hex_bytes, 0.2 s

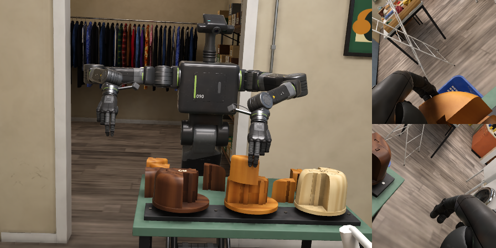R -278 361 1591, 0 100 0, 5 0 -100, 70, tips 15 4 125, 24 89 126, 7 89 125, -9 40 66, -22 39 60. L 251 399 1381, -2 100 -5, 10 5 99, 46, tips 15 -16 124, 23 -76 125, 6 -78 125, -10 -43 56, -22 -42 51. Base. Camera 623, 1 20 98, 100 -5 0

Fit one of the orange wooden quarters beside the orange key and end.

80080080080080080045E800800800800800800800800800800800800800800800803800829800800800AB5800800800800800800800800800800800800800800800800800800
